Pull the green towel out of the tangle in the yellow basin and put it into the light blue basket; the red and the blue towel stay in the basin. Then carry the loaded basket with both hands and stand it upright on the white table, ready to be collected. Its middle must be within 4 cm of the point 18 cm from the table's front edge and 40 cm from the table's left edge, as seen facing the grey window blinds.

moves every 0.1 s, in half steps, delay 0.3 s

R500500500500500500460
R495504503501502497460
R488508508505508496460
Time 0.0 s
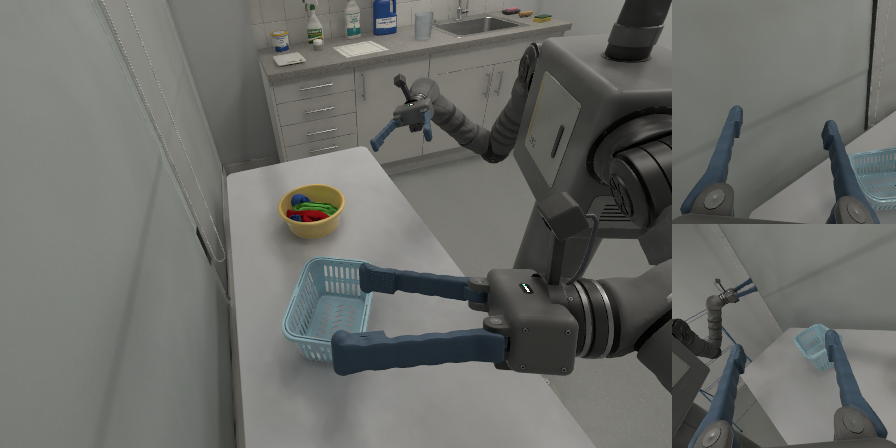C539 R526602450463507407413533537124e615650519 L495568302401507515516542589124e615624276

R478518515511514490500
R468526522516522483460
R459532526519528480460
R457536530521530479462
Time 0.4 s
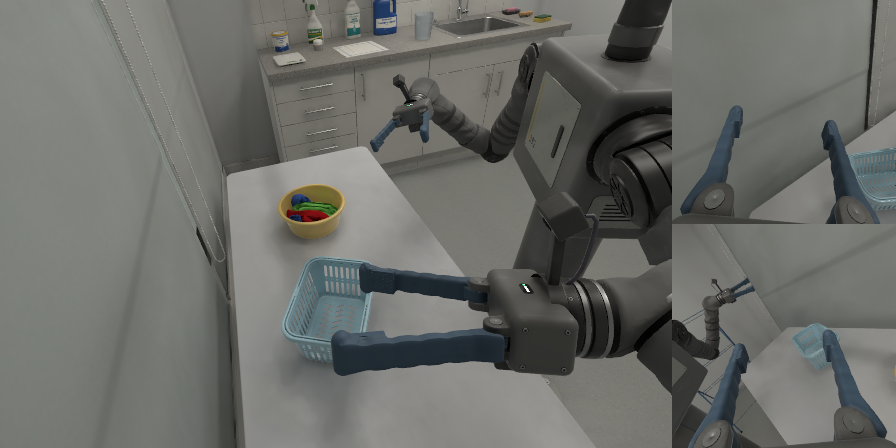C539 R524603450461509409415534540106e615649520 L495568302401507515516542589124e615624276

R456538533523532478500
R454538533524532477500
R454536533523532478500e466470534
R454538533522532476500e458470533
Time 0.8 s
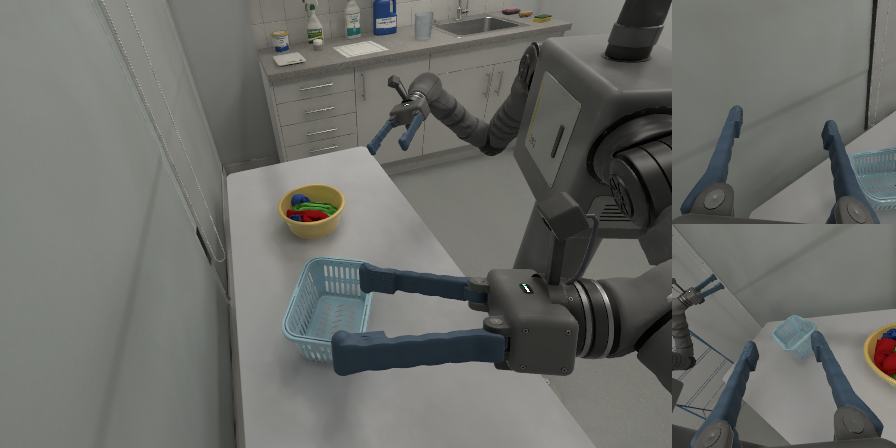C539 R517609455449525418427537557079e614646525 L495568302401507515516542589124e615624276

R455538535522532476500e453466532
R457538534524532477500e445462533
R457538534524532477500e440460531
R457538534523532478500
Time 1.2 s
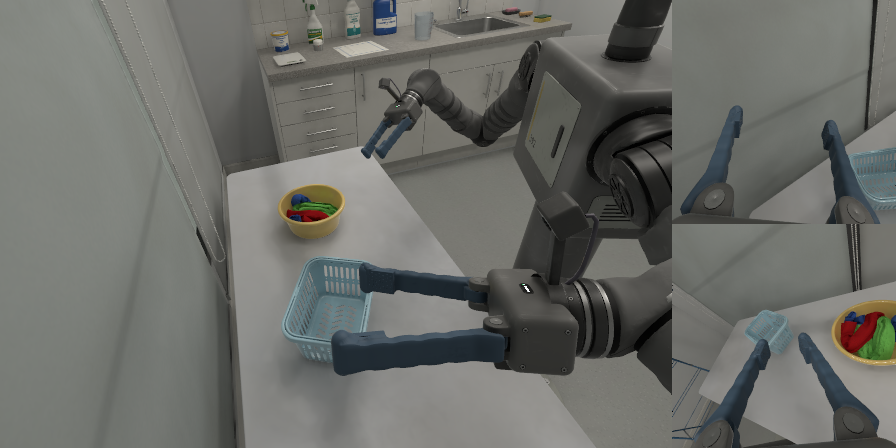C539 R509616461439544434446537575046e608640532 L495568302401507515516542589124e615624276

R457538534523534478500
R458538533523532478500
R458538532524532475500e422436527
R459540531524532475500e419420530
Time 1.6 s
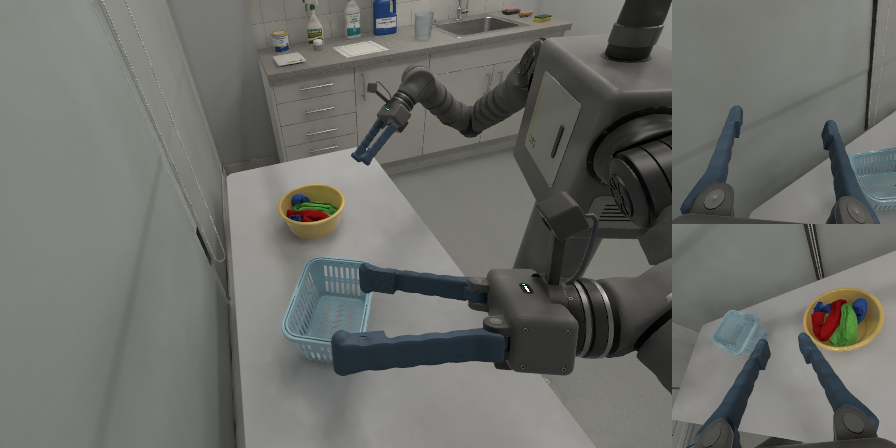C539 R500623467435561455467531589046e598633537 L495568302401507515516542589124e615624276

R459540531524532475500e419398535
R462540532523530478500e417384531
R463542534523530478500e417378522
R465544533522532476500e416388505
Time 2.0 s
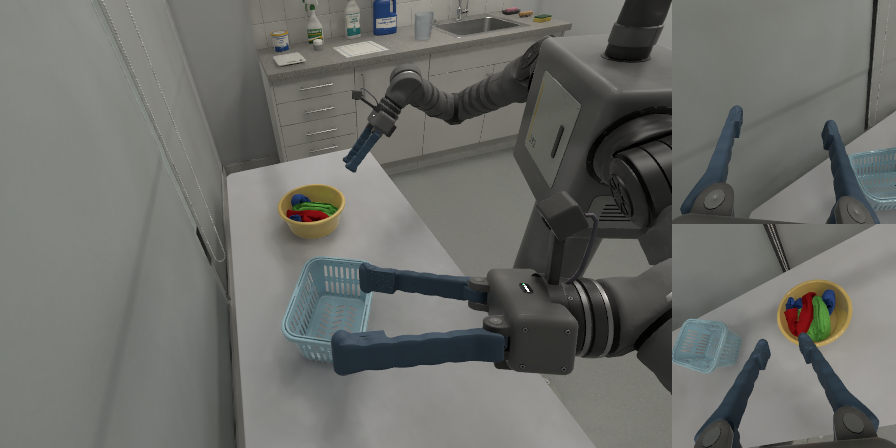C539 R494629471438574475487522597046e584623541 L495568302401507515516542589124e615624276

R458550533519528480500e427412491
R449562536515520484500e445440487
R442578537509510491500e465468488
R439588534e482500486
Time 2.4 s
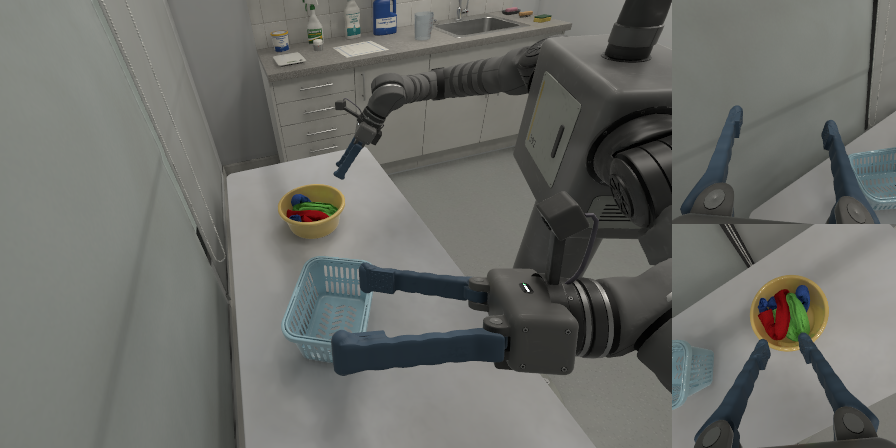C539 R485638477447585501511506599046e569602544 L495568302401507515516542589124e615624276

R450584524
R465568515
R481544507
R492522502
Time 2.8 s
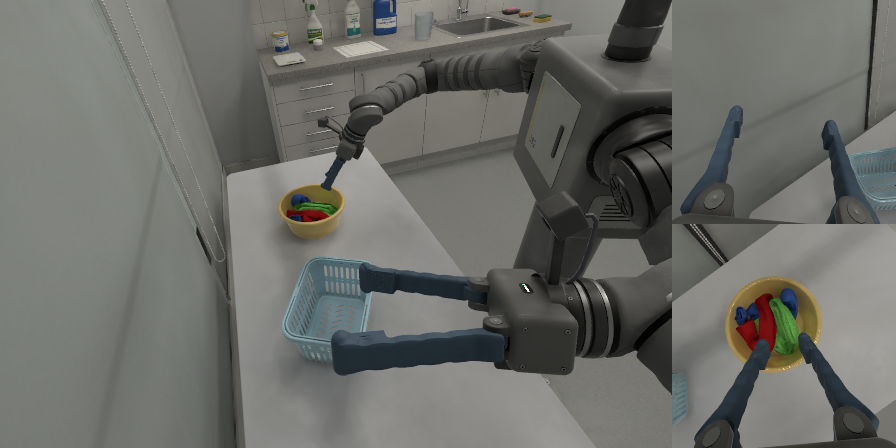C539 R475652484452587509518500598046e561595541 L495568302401507515516542589124e615624276

hold
hold
hold
R492516502
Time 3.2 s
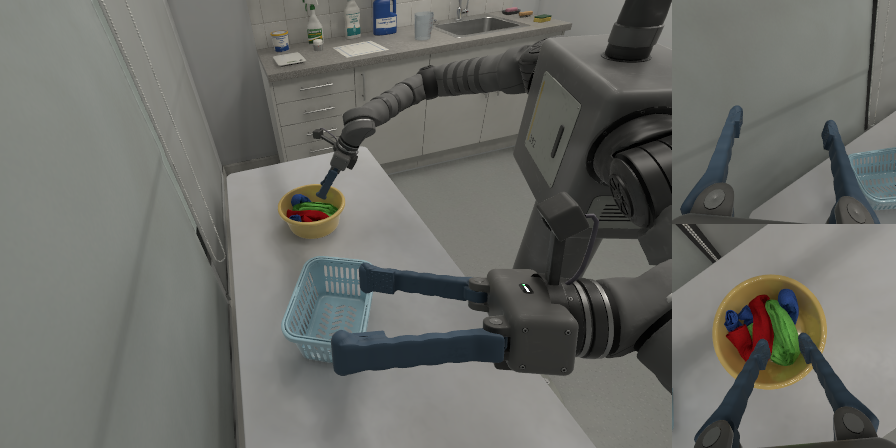C539 R471659485452587509518500598046e560599540 L495568302401507515516542589124e615624276

R484536503
R474562506
R470578506
R470582506
R474576506
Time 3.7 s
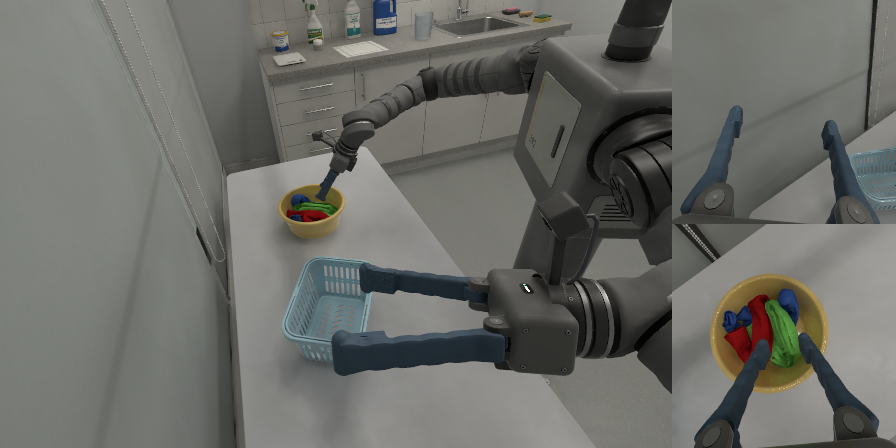C539 R470661485452587509518500598046e560601539 L495568302401507515516542589124e615624276

R482558504
R488544503
R496526500
hold
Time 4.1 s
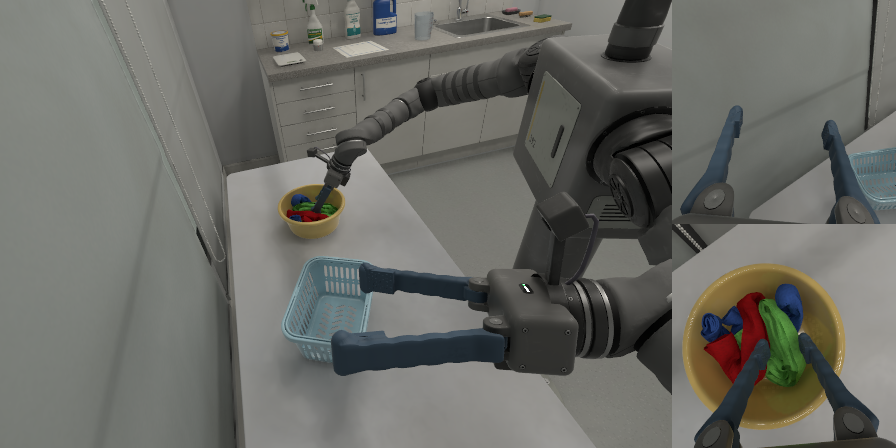C539 R465676487452588509518500598046e559608534 L495568302401507515516542589124e615624276

hold
hold
R500500500500500500460
R500500500500500500490
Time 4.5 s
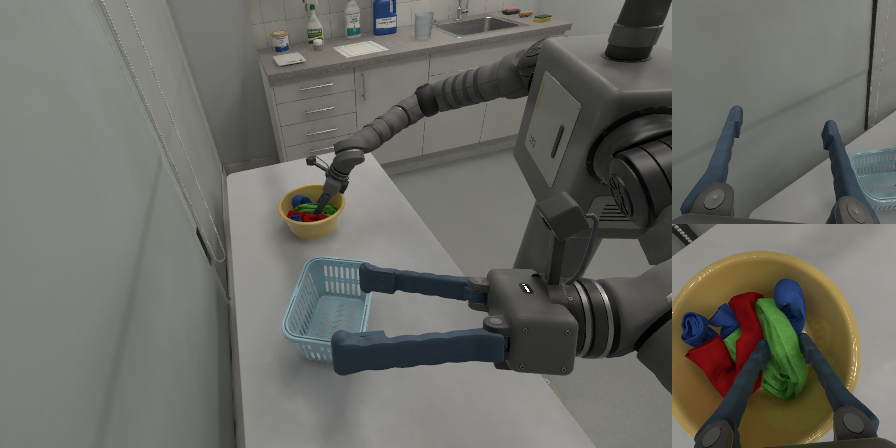C539 R463682487452587509518500598046e559611533 L495568302401507515516542589124e615624276

R500500500500500500490
R500500500500500500490
R500502500500502500490
R500500500500502500490
R500500500500500500490
R500500500500500500490
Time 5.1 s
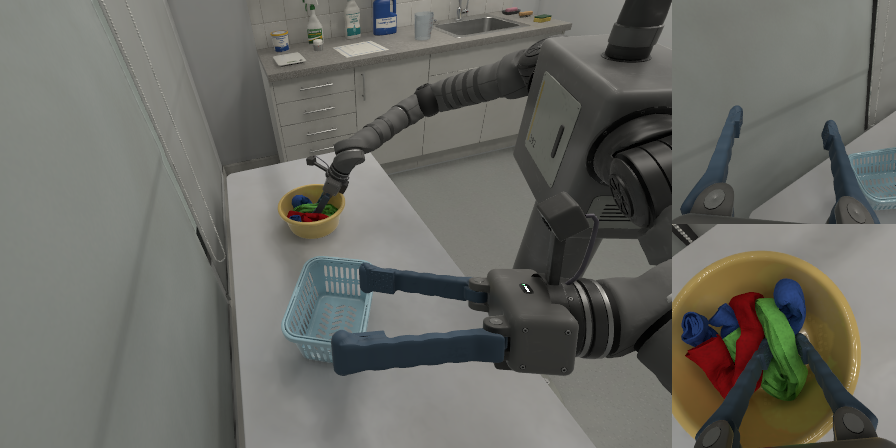C539 R463682487452587509518500598036e559611533 L495568302401507515516542589124e615624276

R498500501500500500490
R500500500500500500490
R500500500500500500492
R500500500500500500492
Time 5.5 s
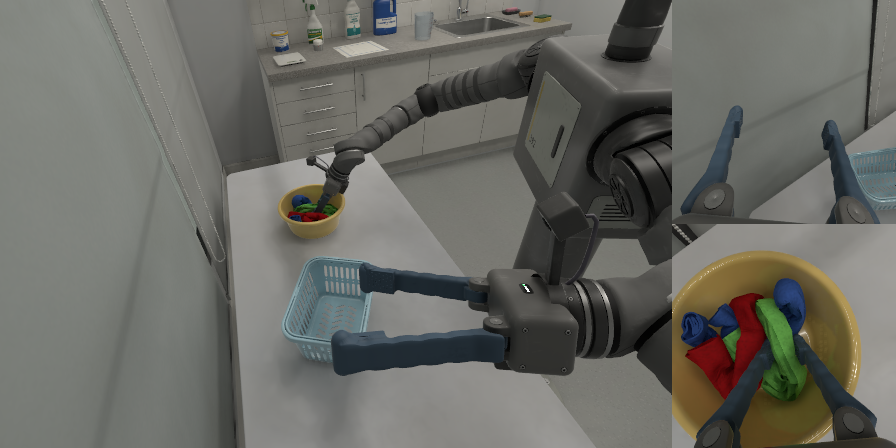C539 R463682487452587509518500598026e559611533 L495568302401507515516542589124e615624276

hold
hold
hold
hold
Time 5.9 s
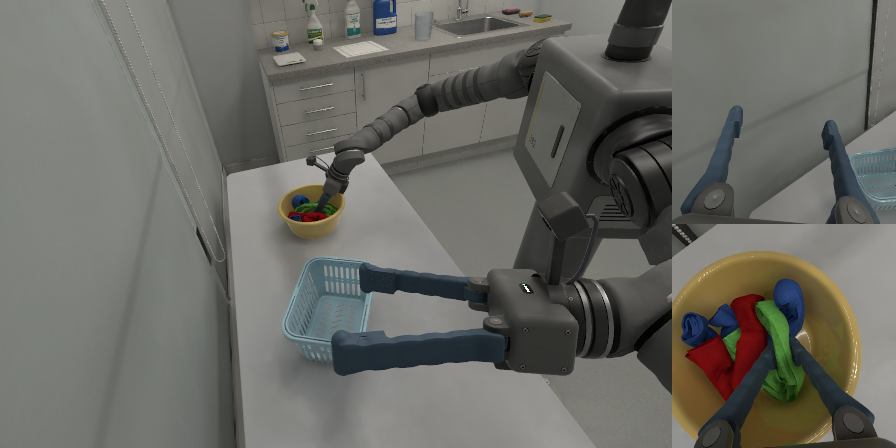C539 R463682487452587509518500598008e559611533 L495568302401507515516542589124e615624276

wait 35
R500488500
R500472500
R500448500
R500428500
R500414500
R500408500
